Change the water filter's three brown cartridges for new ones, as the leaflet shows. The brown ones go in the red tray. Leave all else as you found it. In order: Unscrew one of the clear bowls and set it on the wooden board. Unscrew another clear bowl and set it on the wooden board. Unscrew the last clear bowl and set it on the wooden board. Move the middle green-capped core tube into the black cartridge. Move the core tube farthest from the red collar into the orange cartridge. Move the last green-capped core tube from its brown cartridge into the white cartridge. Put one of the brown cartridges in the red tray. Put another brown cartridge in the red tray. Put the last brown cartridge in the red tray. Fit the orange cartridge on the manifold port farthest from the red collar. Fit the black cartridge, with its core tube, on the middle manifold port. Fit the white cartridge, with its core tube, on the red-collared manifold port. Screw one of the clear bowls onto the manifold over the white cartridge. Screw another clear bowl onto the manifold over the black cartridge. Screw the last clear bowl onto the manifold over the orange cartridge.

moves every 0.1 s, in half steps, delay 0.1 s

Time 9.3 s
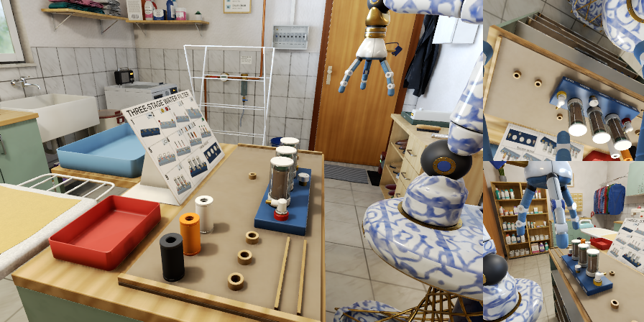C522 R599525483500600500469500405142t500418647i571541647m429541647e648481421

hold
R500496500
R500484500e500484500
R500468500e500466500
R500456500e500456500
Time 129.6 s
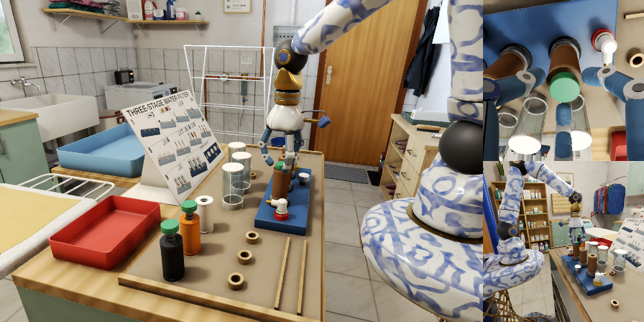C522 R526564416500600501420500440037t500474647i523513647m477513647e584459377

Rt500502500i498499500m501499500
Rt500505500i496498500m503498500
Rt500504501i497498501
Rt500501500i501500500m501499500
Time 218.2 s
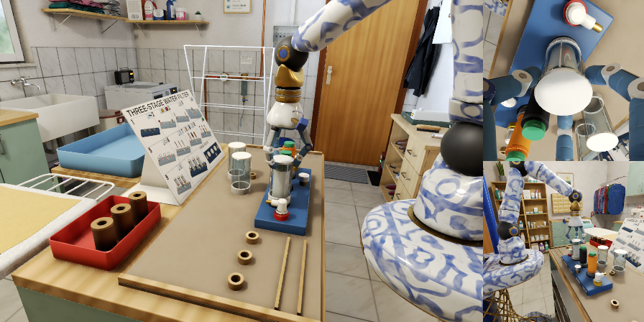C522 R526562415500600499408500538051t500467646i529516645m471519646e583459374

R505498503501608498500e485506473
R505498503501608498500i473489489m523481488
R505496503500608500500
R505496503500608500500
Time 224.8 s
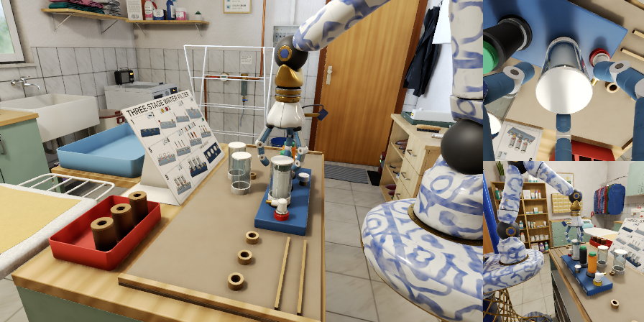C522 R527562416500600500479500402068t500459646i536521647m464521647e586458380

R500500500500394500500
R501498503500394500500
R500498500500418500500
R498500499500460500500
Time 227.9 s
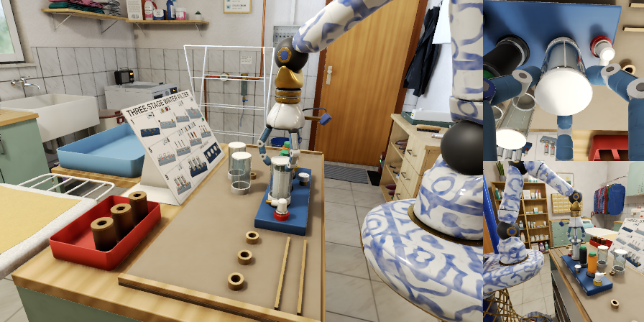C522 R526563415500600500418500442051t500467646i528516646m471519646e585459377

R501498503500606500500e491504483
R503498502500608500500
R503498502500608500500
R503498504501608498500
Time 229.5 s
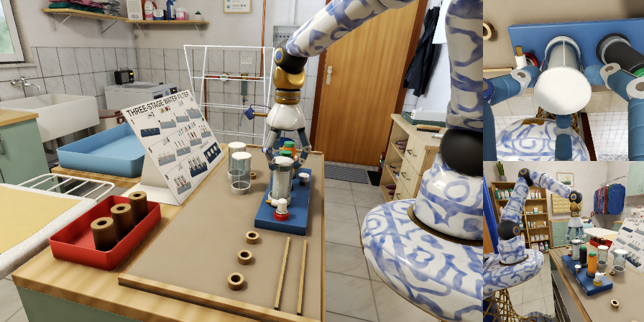C522 R526563416500600500586500551051t500466646i528516646m471517646e569470353

R503498499500608500500
R501498498500608500500
R501498498500606500500e462550462
R501498498500606500500
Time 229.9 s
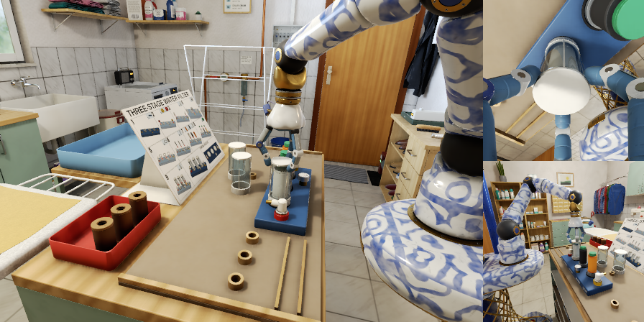C522 R527564416500600500596500473051t500466646i527516646m470516646e561479345

R501498498500606500500
R500498500500600500500
R500498500500562500500
R500498500500524500500
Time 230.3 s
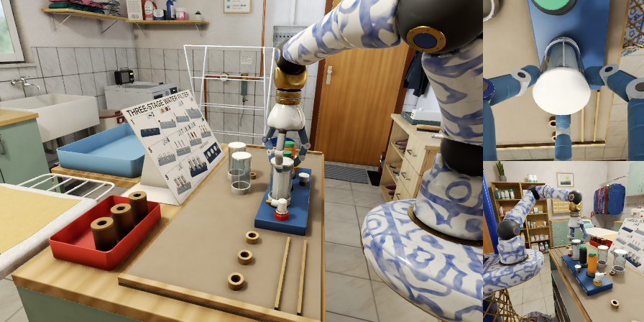C522 R527564415500600500554500416051t500466646i529514646m471518646e556488340

Rm522479487
hold
Rt500517495i479492492m517483492
Rt500506499i492498498m506494498
Rt500499500i501500500m500501500
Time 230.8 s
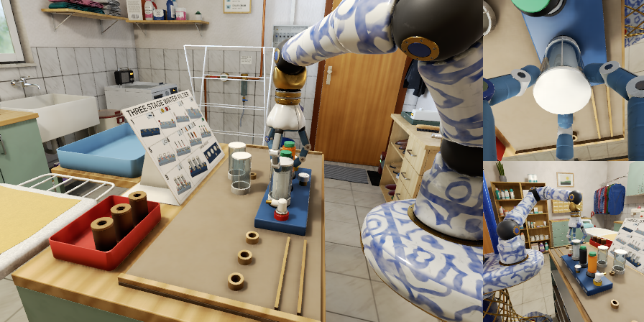C522 R526564415500600499551500414051t500465646i530513646m472519646e555488340

Rt500499500i501501500m499501500
Rt500498500i501501500m498500500
Rt500498500i501501500m498500500
Rt500494500i505504500m494502500
Rt500494500i506506500m492502500
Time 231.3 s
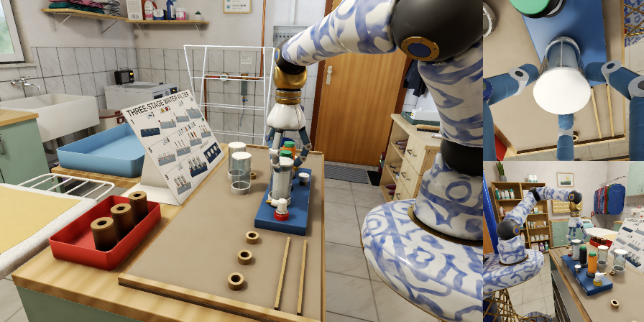C522 R527563415500600499550500413057t500463647i532515646m470521647e555488340

Rt500496500m494501500
Ri502504500
R500496500
R500480500
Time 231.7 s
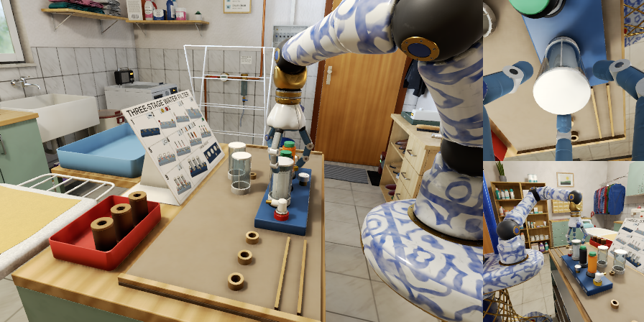C522 R527563415500600499550500413070t500457646i537521646m463522647e556488340

R499464502500492500500
R497468505500454500500
R495480509500414500500
R492486509500394500500
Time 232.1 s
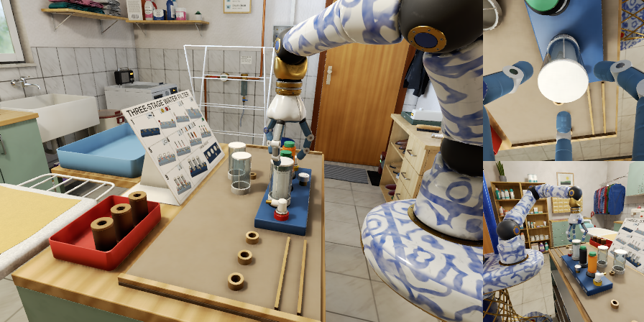C522 R526558416500600500569500427070t500457646i537521646m463522647e560482343

R492486509500390500500
R492486509500390500500
R492488509500392500500e529462539
R487496515500392500500
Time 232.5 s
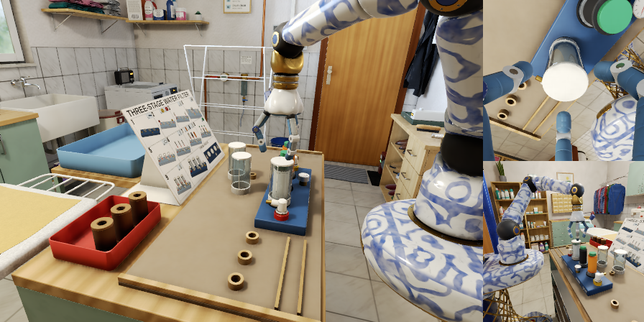C522 R524555418500600499600500501070t500457646i537521646m463522647e567472352

R482504520500392500500
R480506523500390500500
R480506523500390500500
R479506525499392502500e500492546
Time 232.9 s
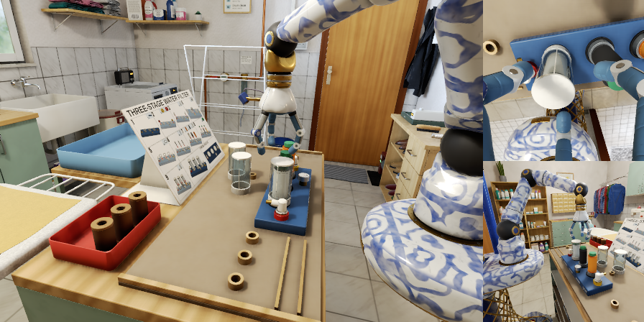C522 R521555422501600500567500574070t500457646i537521646m463522647e569467363

R479506525499392502500e497496542
R479508525499390502500e495498541
R479508525499390502500e494500540
R479508525499392502500
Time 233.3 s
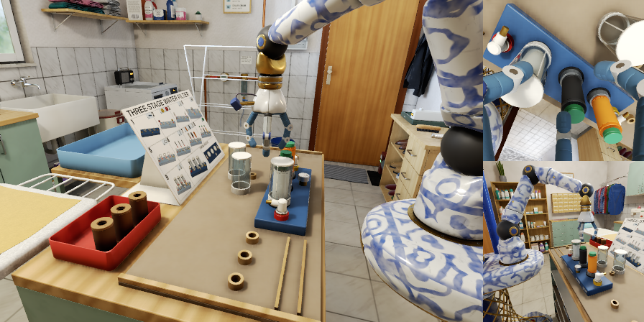C522 R516557428500600500492500600070t500457646i537521646m463522647e567467372

R479508525500392500500
R478508527500392500500
R478508527499390502500
R479508525499390502500
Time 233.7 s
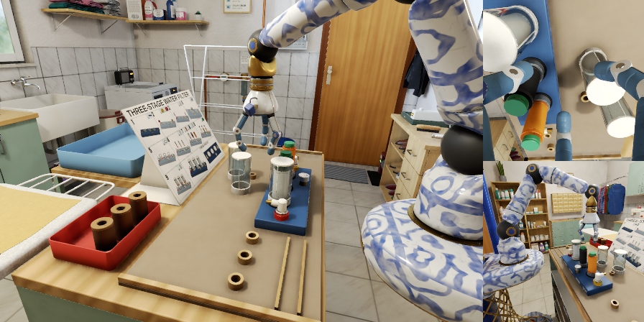C522 R511559433500600500422500562070t500457646i537521646m463522647e565469381

R480506523499392502500e490510531
R480508523500392500500e489512528
R480508523500390500500e491510532
R482508524499390502500e493510533
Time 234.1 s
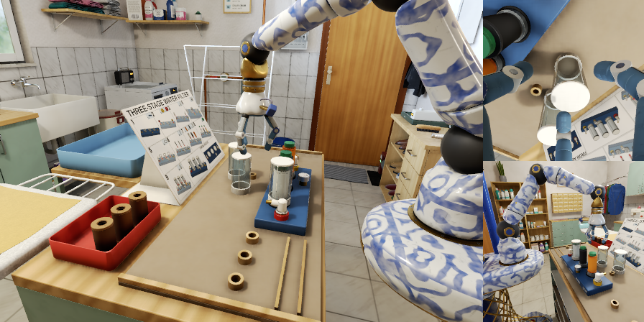C522 R507561439501600500401501485070t500457646i537521646m463522647e562471388

R483508522499392502500
R486506517499392502500
R489502512499390502500
R492502509499390502500
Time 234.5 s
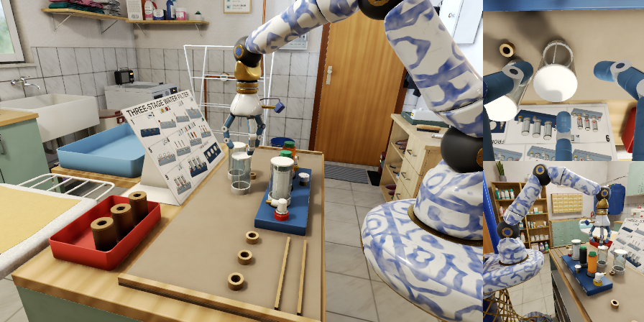C522 R503562443500600499444500417070t500457646i537521646m463522647e562473395

R492502509502392501500
R492504509502392501500
R492502509499398502500e501506519
R496502507499436502500
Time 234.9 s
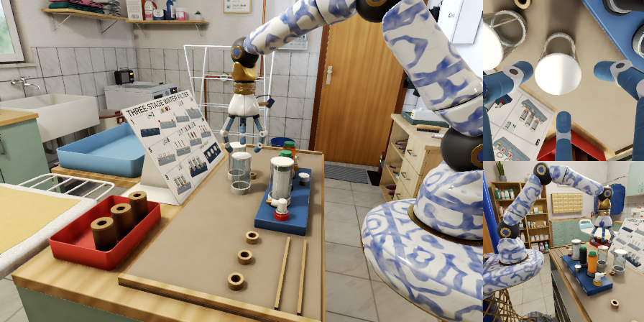C522 R502562445500600500512500401070t500457646i537521646m463522647e563473399

R499500502500478500500
hold
hold
R502518501t500499500i501501500m499500500
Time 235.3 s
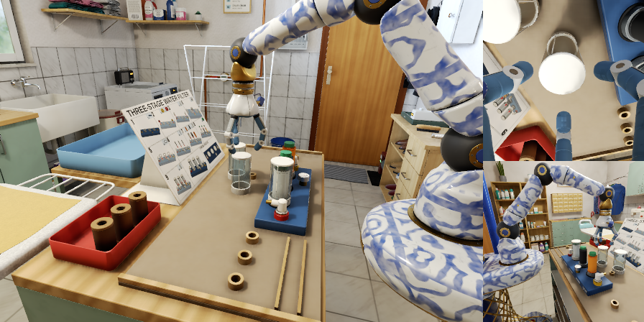C522 R501562446500600500540500408070t500457646i537521646m463522647e563474400

R502536501
R502542501t500499500
R500536500
R500522500
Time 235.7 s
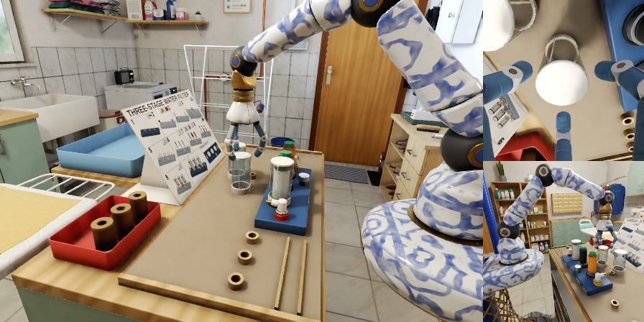C522 R501570446500600500540500408071t500457646i538522646m462522647e561476402

hold
hold
hold
Rt500505500i496497500m505497500
Rt500511500i491494500m510494500
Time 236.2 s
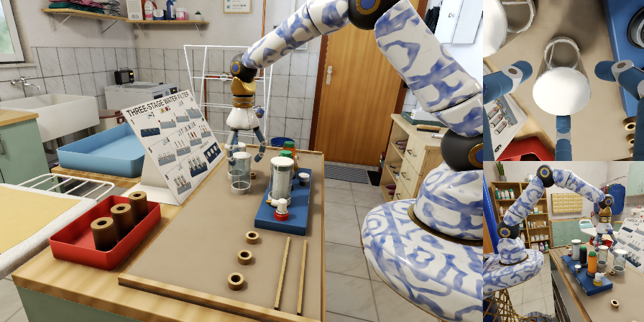C522 R501572446500600500540500408071t500456646i538522646m462522647e561476402

Rt500512500i490494500m510494500
Rt500502500i497499500m503498500
Rt500507497i490495497m511494496
Rt500516494i481489492m521487491
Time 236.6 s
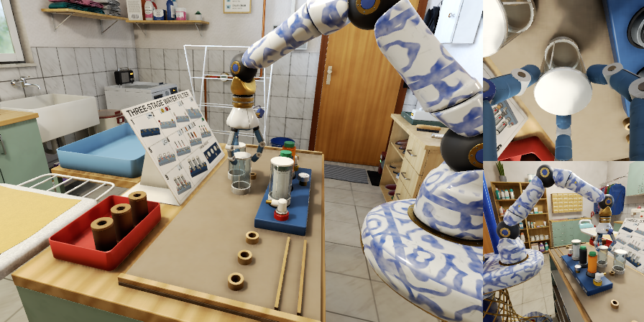C522 R501571446500600500540500408055t500465646i530517646m469518647e561476402

Rt500522492i475485488m527484487
Rt500520493
R500486500i476487489m525485488
R500466500
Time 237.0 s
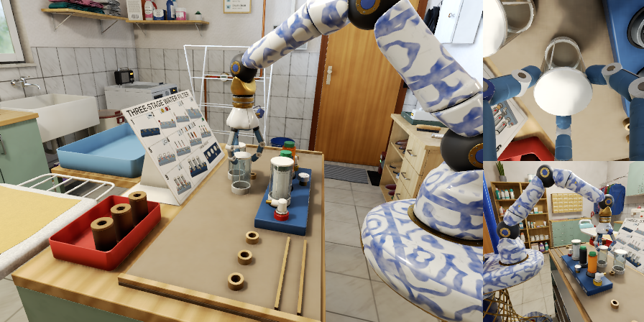C522 R501571446500600500540500408051t500466646i529516645m471517646e561476402

R508440498
R521416496500498500500
R533402491
R544400488500498500500
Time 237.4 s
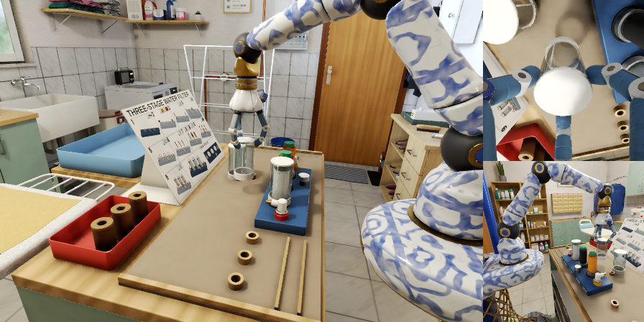C522 R505554445500600500540500409051t500466646i529516645m471517646e568469399

R552402486500496500500
R562406484
R573426481499498497500
R586454477499498497500
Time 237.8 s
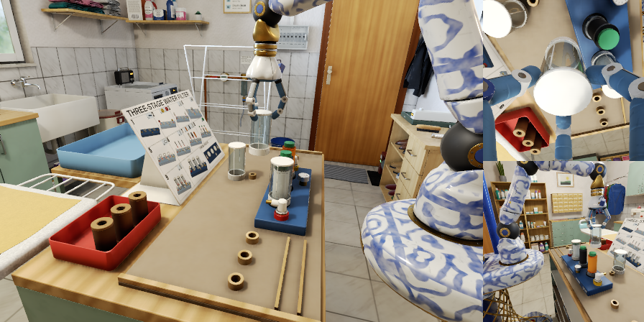C522 R518535441499600501542501409051t500466646i529516645m471517646e583461393

R582476477498498499500
R565488482498498499500
R540496490499498497500
R516500495499498497500
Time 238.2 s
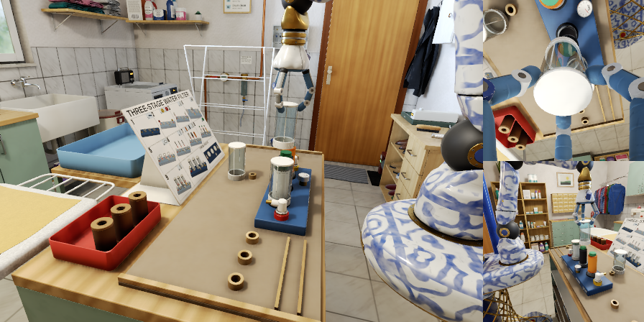C522 R532532437499600500543501410051t500466646i529516645m471517646e595457388

hold
hold
hold
R500518500
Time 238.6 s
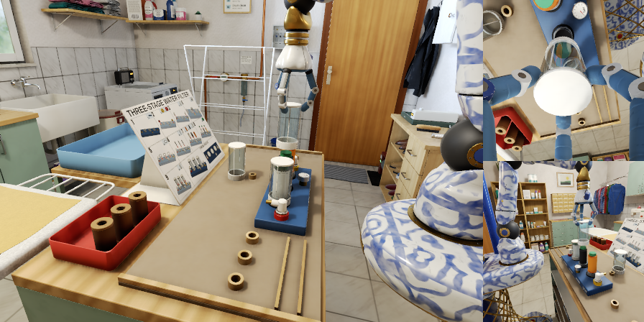C522 R533532437500600500544500410051t500466646i529516645m471517646e595457387

R498538499m524484489
R498558499
R501572498
R503580499
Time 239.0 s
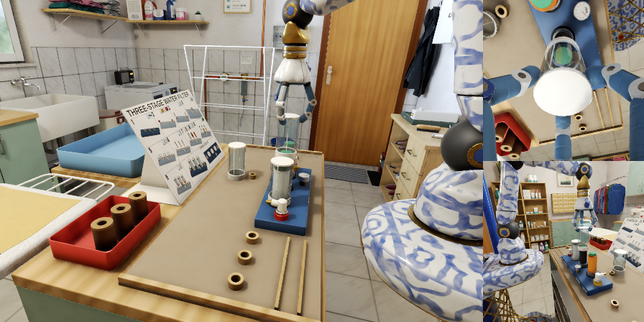C522 R532544437500600500544500410051t500466646i529516645m470516646e593457389

R503578499
R500564500
R500548500
R503536499
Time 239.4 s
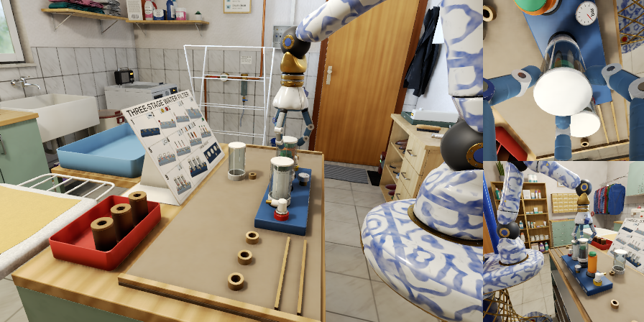C522 R532559437500600500544500410051t500466646i529516645m470516646e588459391

R502526501
R500514500
hold
hold
R501504498500544500500
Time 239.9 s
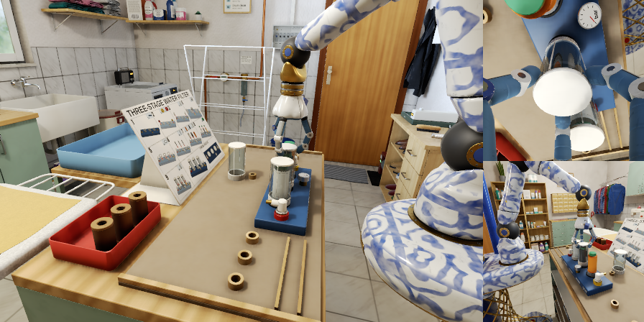C522 R532562437500600500544500410051t500466646i529516645m470516646e587459392

R501504498500590500500
R501504498498608499500e488502489
R501504498498608499500
R501504498499608497500
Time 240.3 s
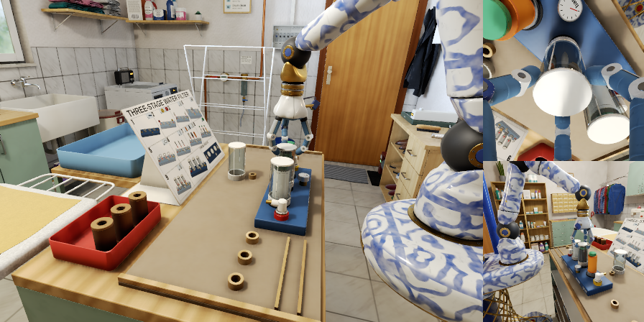C522 R532562437499600500483500401051t500466646i528516645m470516646e585460390

R501504498499608497500
R501504498500608500500
R501504498500610500500
R501504498498610499500
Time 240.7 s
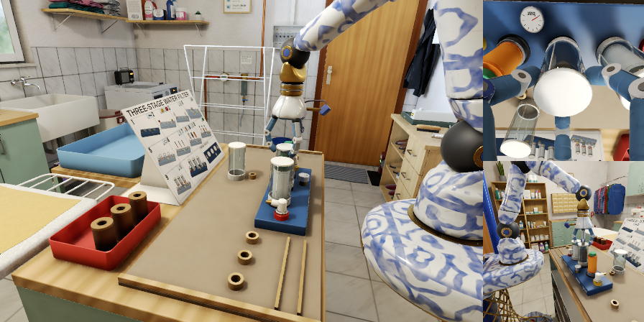C522 R532562437499600500424500435051t500466646i528516645m470516646e584460389

R501504498499608497500i478487491m526486488
R503502499501608498500
R503502499500608500500
R503502499500608500500
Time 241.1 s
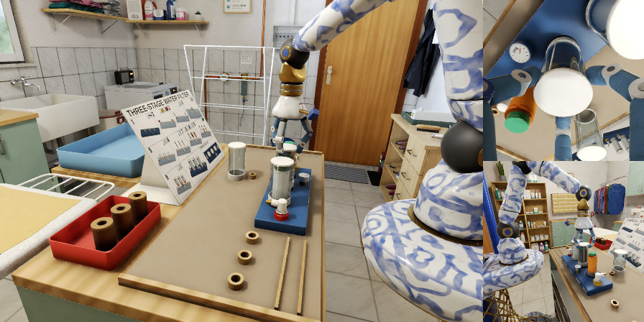C522 R532562437500600500402500520051t500467646i529516645m471517646e582460387

R501502498500608500500e484504484
R501502498500608500500i475487490m524483488
R501502498500608500500
R501502498499610497500
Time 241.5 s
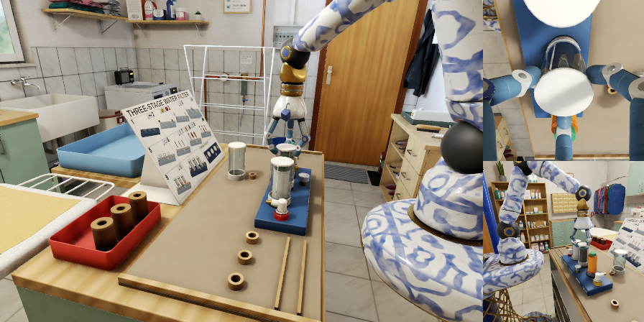C522 R532562437499600500446500584051t500467646i529516645m471517646e580461384

R501502498499610497500
R501502498500608500500
R503502499500608500500
R503502499501608498500
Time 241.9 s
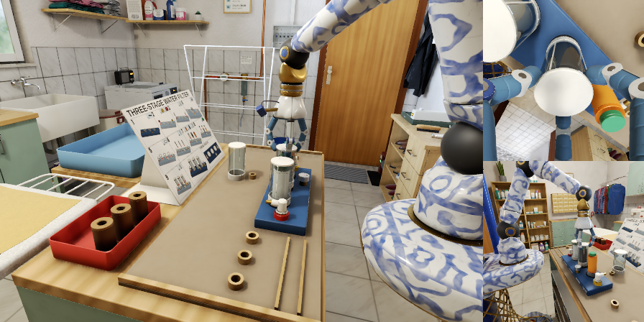C522 R532562437499600500524500597051t500467646i529516645m471517646e577462381

R501502498501608498500e475510475
R501502498500608500500
R501502498500610500500
R501500498501610498500
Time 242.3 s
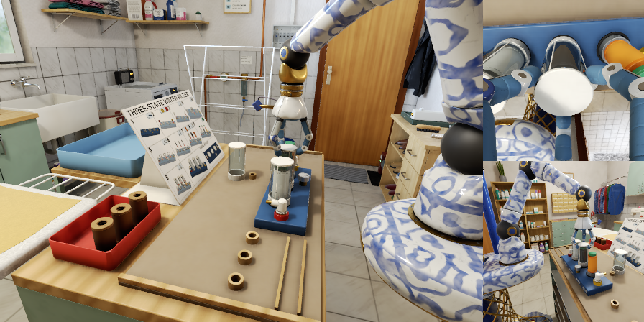C522 R532562437500600500587500550051t500467646i529516645m471516646e572464375

R501500498501608498500
R501502498500608500500
R503500499500608500500e461528467
R501500498500608500500
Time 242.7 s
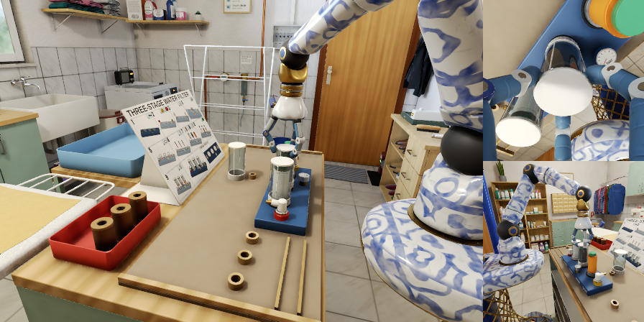C522 R532562437500600500598500481051t500466646i529516645m471516646e567467371

R501500498501606498500i476489490m525486489
R503500499501606498500e449550464
R503502499500600500500e429574455
R500500500500562500500e444562469
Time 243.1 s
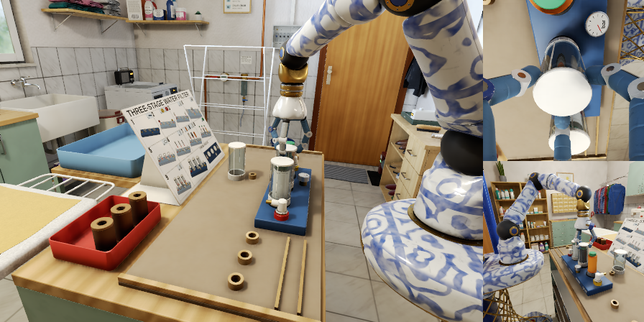C522 R532563437500600500546500411051t500466646i528516645m470515646e553480361

R500500500500522500500
hold
hold
Rt500515495i482490493m520490492
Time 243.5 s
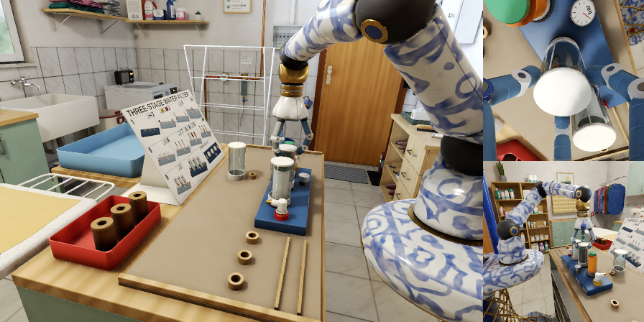C522 R532563437500600500529500404052t500466646i529516646m470516646e551483359

Rt500505498i494497498m507496498
Rt500499500i501500500m499500500
Rt500499500i501501500m499501500
Rt500499500i501501500m499501500
Rt500498500i501501500m499501500
Rt500495500i505503500m496503500
Rt500494500m496504500
Rt500496501i504503501
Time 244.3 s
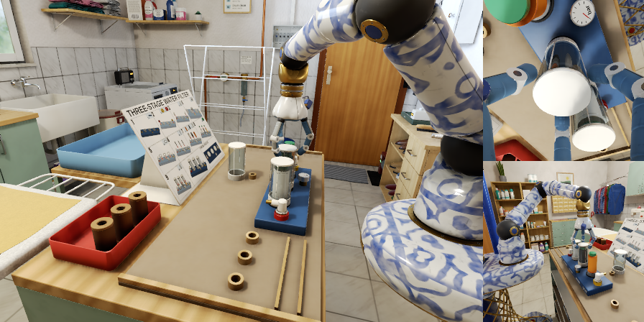C522 R532563437500600500529500404064t500460646i534519646m465519646e551483359

hold
R500500500500492500500m500501501
R500500500500456500500i501500500
R500500500500416500500
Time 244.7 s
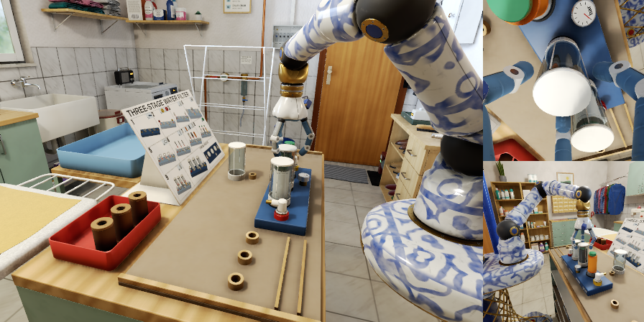C522 R532563437500600500542500409068t500458647i536521647m464521647e552482360

R502498501500396500500
R502498501498394499500
R500498500500394500500
R500500500500394500500
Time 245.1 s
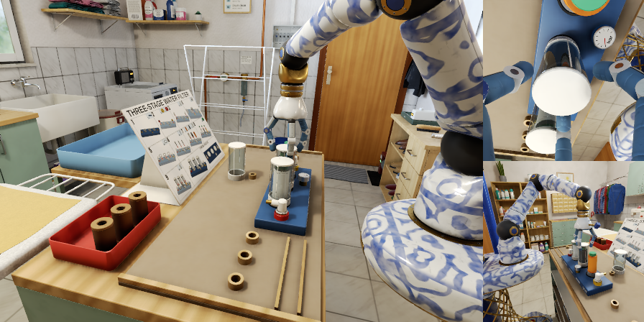C522 R532563437500600500594500466068t500458647i536521647m464521647e560473365

R500500500500392500500
R499498502500392500500
R500498500498394499500e531478527
R500498500498394499500
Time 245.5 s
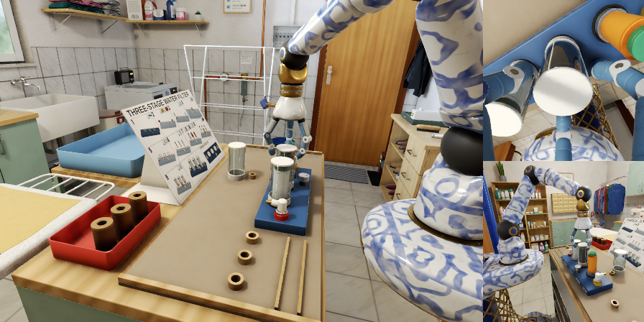C522 R532562437501600500589499545068t500458647i536521647m464521647e568467372

R500500500499394502500
R502500501499394502500
R502498501498394499500
R500498500498394499500
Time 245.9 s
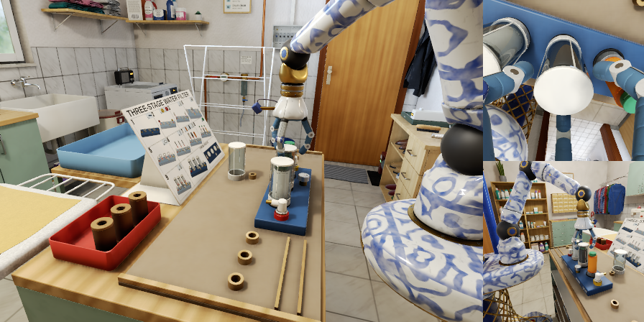C522 R532562437500600500530500595068t500458647i536521647m464521647e574463378

R500500500499394502500
R500500500499394502500e514494515
R500498500500394500500
R498498499498392499500
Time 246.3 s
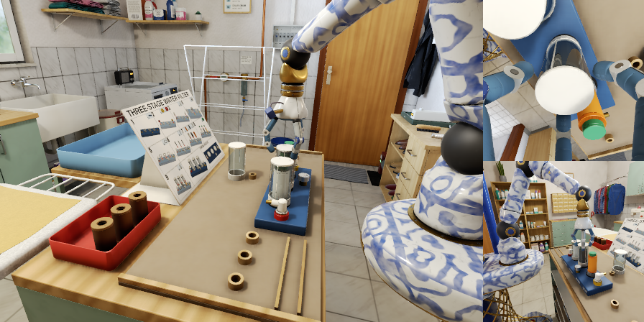C522 R532562437500600500461500592068t500458647i536521647m464521647e577462381

R502500501498392499500
R500500500500394500500
R500500500500394500500
R500498500498394499500
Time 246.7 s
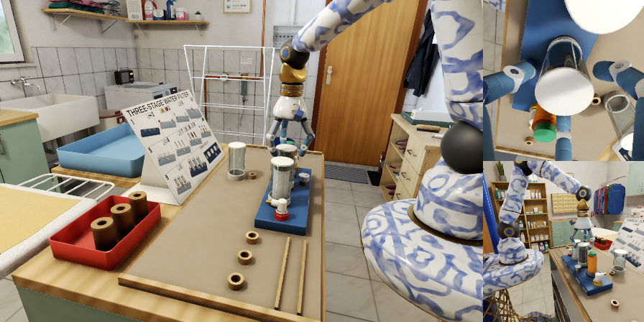C522 R532562437500600500407500536068t500458647i536521647m464521647e580461385

R500498500498394499500
R500500500499394502500
R500500500499394502500
R500500500500392500500
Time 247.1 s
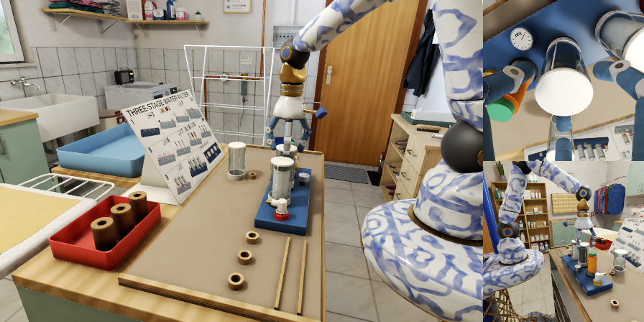C522 R532562437500600500409500458068t500458647i536521647m464521647e583460387

R500500500500392500500e503500504
R500498500498394499500
R500498500498394499500
R499500502500394500500
